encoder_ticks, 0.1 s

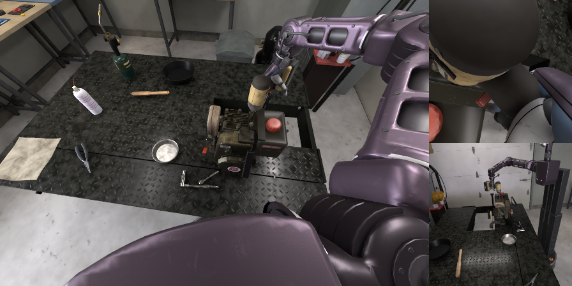R joints 111 50 -129 77 -68 67 157, 505 -323 395, -41 -32 -85, 63 58 -52, 35, tips 13 -7 102, 18 60 103, 4 22 62, -8 22 63, -15 27 69. Torso joints 930. Base. Head -12 60. Camera 118 -20 809, 48 -10 -87, -21 -98 0
3306,2619,580,2929,1280,2808,3833,35,13,-7,102,18,60,103,4,22,62,-8,22,63,-15,27,69,930,0,0,2048,1910,2733

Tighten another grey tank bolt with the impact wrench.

3311,2621,577,2942,1271,2804,3843,26,13,-7,102,18,39,95,4,22,56,-8,23,55,-10,28,65,930,0,0,2048,1910,2733
